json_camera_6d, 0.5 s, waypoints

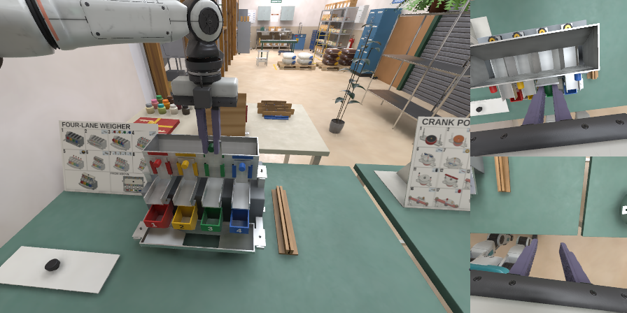R 376 168 245, 0 80 60, 98 11 -16, 49. L -61 -22 460, -1 80 60, 100 5 -6, 17. Base. Head 11 37. Camera 1375, 0 -80 -60
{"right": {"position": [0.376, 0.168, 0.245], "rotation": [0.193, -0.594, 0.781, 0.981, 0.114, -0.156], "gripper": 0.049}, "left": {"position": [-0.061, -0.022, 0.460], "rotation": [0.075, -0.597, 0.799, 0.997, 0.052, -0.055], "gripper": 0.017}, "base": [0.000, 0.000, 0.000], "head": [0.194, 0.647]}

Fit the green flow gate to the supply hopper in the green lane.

{"right": {"position": [0.377, 0.168, 0.245], "rotation": [0.192, -0.588, 0.786, 0.981, 0.118, -0.151], "gripper": 0.049}, "left": {"position": [-0.061, -0.004, 0.474], "rotation": [0.076, -0.604, 0.793, 0.997, 0.044, -0.062], "gripper": 0.011}, "base": [0.000, 0.000, 0.000], "head": [0.193, 0.647]}
